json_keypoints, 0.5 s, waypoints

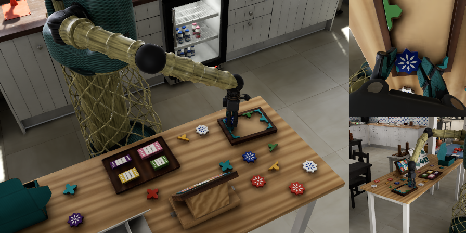R 735 162 833, 0 0 -100, 61 -80 0, 63. Base. Camera 1426 -950 2134, -50 51 -70, 75 66 -6
{"arm": {"points": [735.0, 162.5, 952.8, 710.1, 194.9, 832.6, 760.1, 129.2, 832.9]}, "base": [0.0, 0.0, 0.000]}

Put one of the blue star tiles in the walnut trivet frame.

{"arm": {"points": [734.2, 161.7, 943.9, 712.8, 189.6, 823.8, 756.0, 132.8, 824.0]}}
